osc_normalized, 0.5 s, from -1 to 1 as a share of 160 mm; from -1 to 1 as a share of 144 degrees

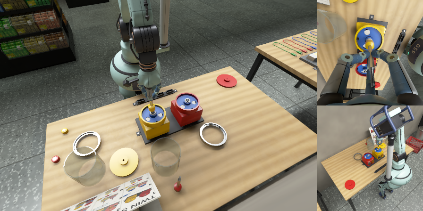R 354 -49 247, -1 -1 -100, -92 38 0, 5, tips 0 -9 145, 10 6 146, -9 6 146. Base. Camera 793 -185 718, -61 24 -76, 39 92 -3

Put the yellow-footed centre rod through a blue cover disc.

[0.002, 0.006, -0.024, 0.001, -0.003, 0.000, 0.54, 0.000, 0.000, 0.000, 0.000, 0.000, 0.000, 0.000, 0.000, 0.000, 0.000, 0.000, 0.000]
